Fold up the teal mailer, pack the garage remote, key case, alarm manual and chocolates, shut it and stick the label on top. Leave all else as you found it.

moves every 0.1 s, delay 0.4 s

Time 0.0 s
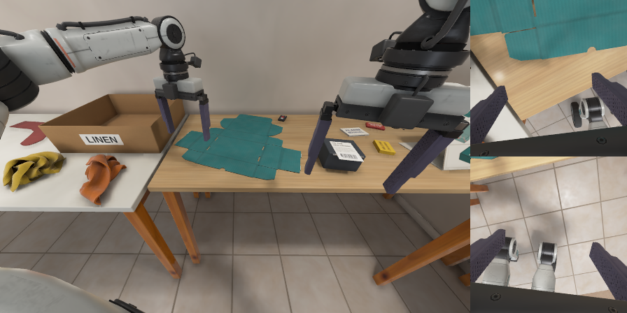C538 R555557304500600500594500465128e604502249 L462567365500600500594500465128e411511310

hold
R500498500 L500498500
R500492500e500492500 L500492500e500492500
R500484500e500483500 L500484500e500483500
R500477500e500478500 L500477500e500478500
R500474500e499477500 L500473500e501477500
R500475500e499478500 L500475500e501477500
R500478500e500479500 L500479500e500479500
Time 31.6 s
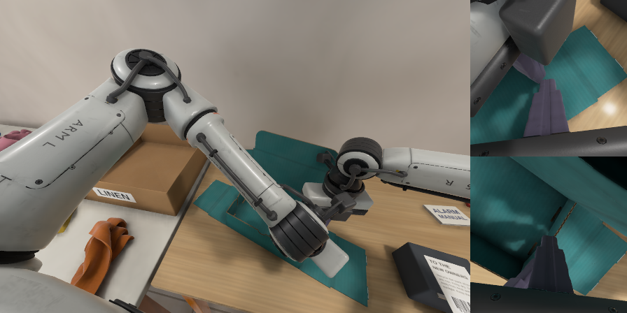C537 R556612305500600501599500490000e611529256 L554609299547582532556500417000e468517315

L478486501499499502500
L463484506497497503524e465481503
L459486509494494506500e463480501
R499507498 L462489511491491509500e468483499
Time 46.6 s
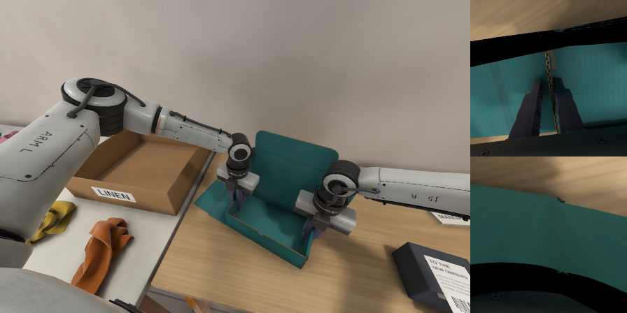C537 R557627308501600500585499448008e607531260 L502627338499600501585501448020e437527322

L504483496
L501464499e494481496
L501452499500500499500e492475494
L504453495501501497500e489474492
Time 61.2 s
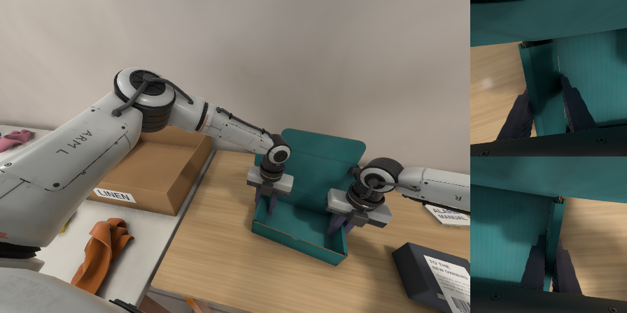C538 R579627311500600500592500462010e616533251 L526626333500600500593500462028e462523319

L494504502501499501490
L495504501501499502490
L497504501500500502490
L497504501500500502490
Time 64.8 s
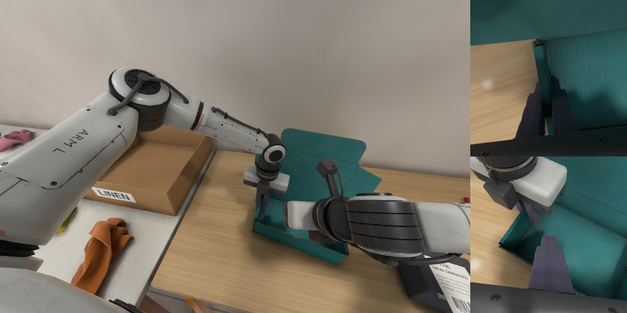C538 R534601316487577562599512506000e611524255 L524626334500600500593500462009e460523319

R495515503
R502514500 L500502499500500500500
R503515500 L500502499500500500506
R503519500
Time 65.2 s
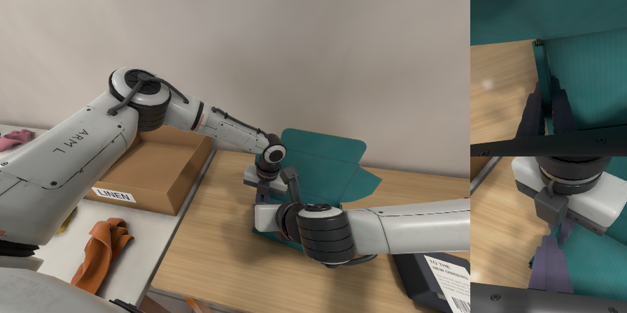C538 R519605322485574566599511510000e599530266 L524626334500600500593500462009e460523319

R504522500
hold
R504522500
hold
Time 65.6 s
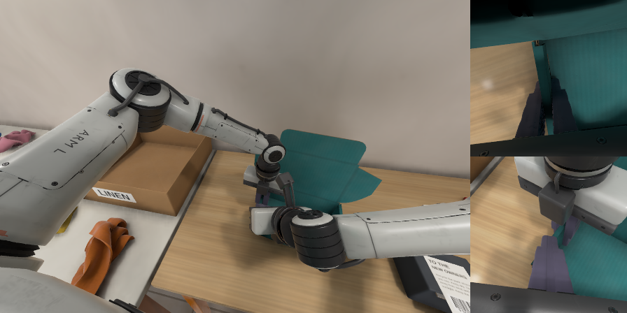C537 R519607323484571568599512511000e599532267 L524627335500600500593500462009e459524320

hold
hold
L500501499500500500510
L500501499500500500503
hold
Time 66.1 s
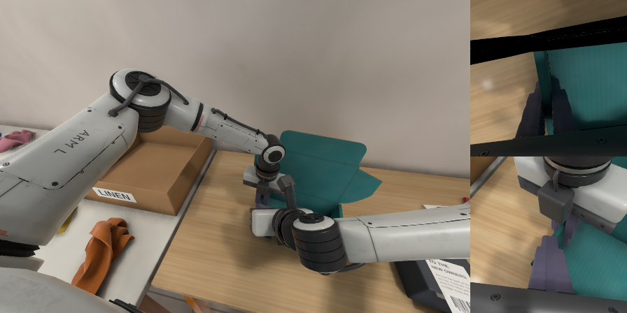C537 R519607323483570569599513511000e600533266 L524627335500600500593500462009e460524320

hold
hold
hold
hold
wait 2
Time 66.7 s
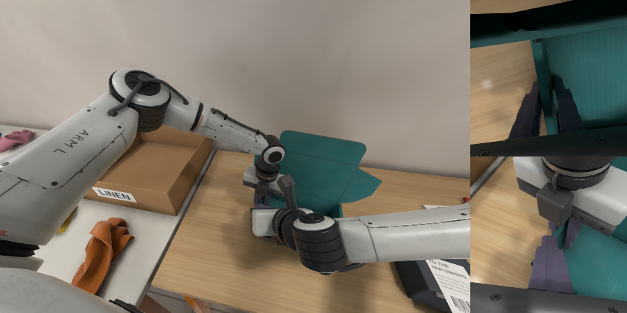C537 R519607323483570569599513511000e600533267 L524627334500600501593500462016e460524320

hold
hold
L501503503
L501503504
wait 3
R504523500
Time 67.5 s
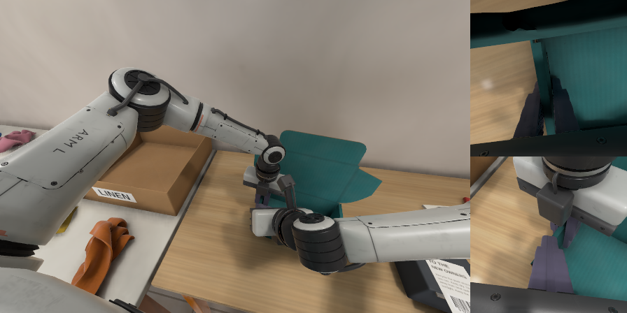C537 R519607323483570569599513511000e600533266 L524627335500600501593500463012e460524320

hold
hold
R504524500
hold
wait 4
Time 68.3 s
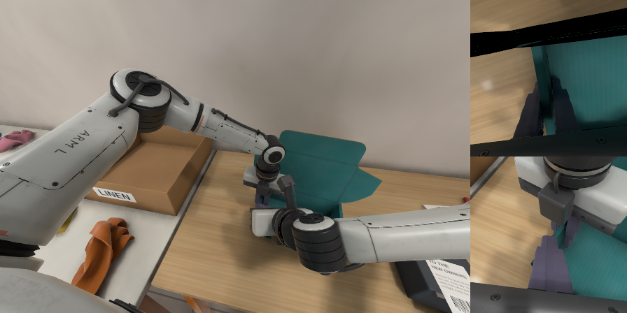C537 R519607323483570569599513511000e600533267 L524627335500600501593500462012e460524320

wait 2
R505516499
R505507499
R503499500
R506491498496501499500 L498500501
R522488489493503499500 L492500504
R539491479489506499500 L484501508
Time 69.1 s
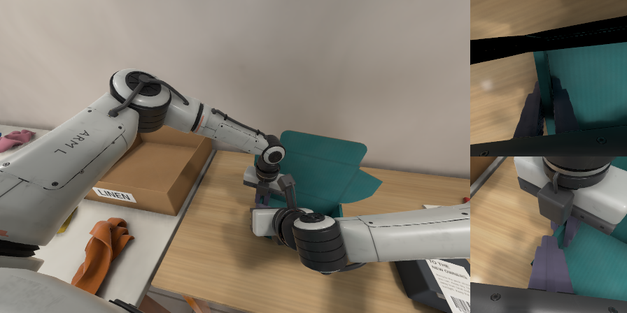C538 R519607322483572568599512511000e600532266 L524627335500600500593500462012e460524319

R547494474486508500500 L481501510
R548496473485508500500 L482501510500500500512e482505504
R548496472485508499500 L489501506
R549495472485508499500e523486463 L496500502
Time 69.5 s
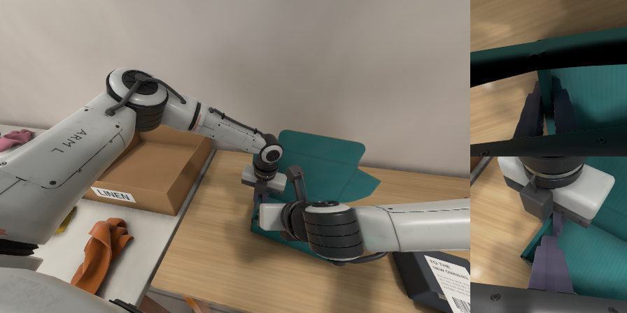C538 R531603316488580559599512503000e606525260 L519627337500600500593500462012e456524320

R549495473485507499500e522490462 L500492501
R548495473485507500500e519496463 L500482500
R548496472485508500500e516498465 L500466500
R549495472485508499500e514501467 L497453499
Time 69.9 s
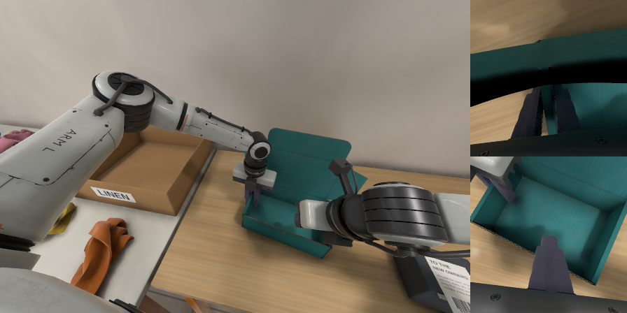C538 R552600304494591541599511489000e618519244 L515627339500600500593500462024e451525321

R549495473485508499500e512505471 L486452493
R549495473485508499500e510504473 L474459486
R548495473485508499500e507503477 L462472480
R545496474486507499500e505504481 L454482476499499501500
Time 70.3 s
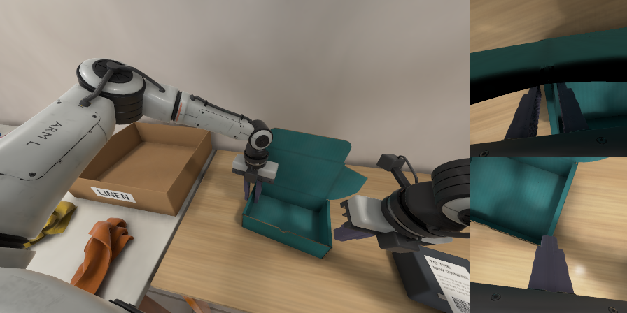C538 R572598293498598521597507476000e625518228 L514610338500600501593500462024e448517319

R529497484491504499500 L451488475
R511499494 L451489475
L451489475499499500500
L451489475e445510479
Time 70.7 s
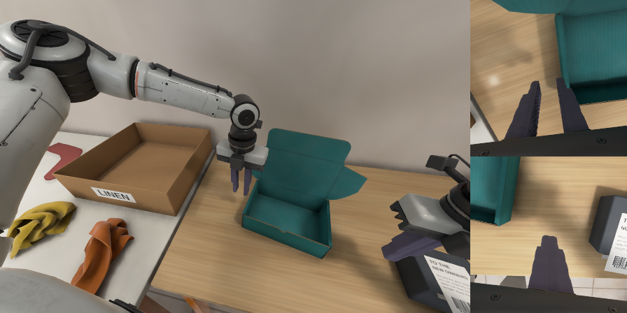C538 R590596283499600503594502466000e629521217 L500599331500600501593500463024e430507314

L450489475e446517476
L454490476500499501500
L471494485
hold
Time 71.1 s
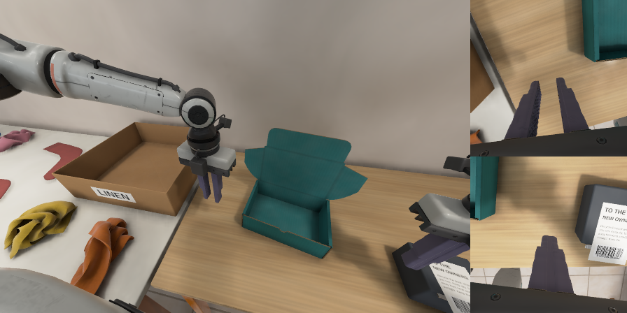C538 R593596281500600500594500465000e629521216 L476593318501600500593499464024e407508306

L499501500
hold
hold
hold
